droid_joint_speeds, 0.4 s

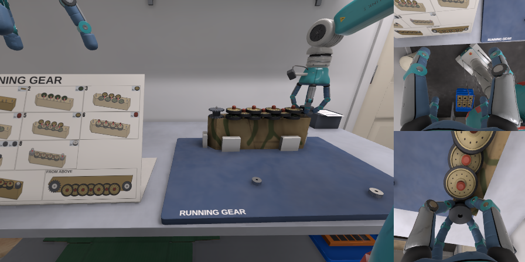R joints 46 115 -74 88 -64 66 -125, 284 -685 956, 0 1 -100, 27 -96 0, 31, tips 0 -20 123, 23 0 123, 0 24 122, -22 0 123. L joints 110 19 -71 75 -73 96 -10, 415 -52 1112, 0 0 -100, 0 -100 0, 126, tips 0 73 123, 73 0 123, 0 -73 123, -73 0 123. Torso joints 446. Base. Head -43 21. Camera 145 -63 1078, 68 -64 -36, -68 -73 0

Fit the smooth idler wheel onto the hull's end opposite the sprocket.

[-0.03, -0.02, -0.02, 0.00, 0.00, -0.06, 0.00, 0.87, 0.000, 0.000, 0.000, 0.000, 0.000, 0.000, 0.000, 0.000, 0.000, 0.000, 0.000, 0.000, 0.00, 0.00, 0.00, 0.00, 0.00, 0.00, 0.00, 0.00, 0.000, 0.000, 0.000, 0.000, 0.000, 0.000, 0.000, 0.000, 0.000, 0.000, 0.000, 0.000, 0.000, 0.000, 0.000, 0.000, 0.00, 0.00]
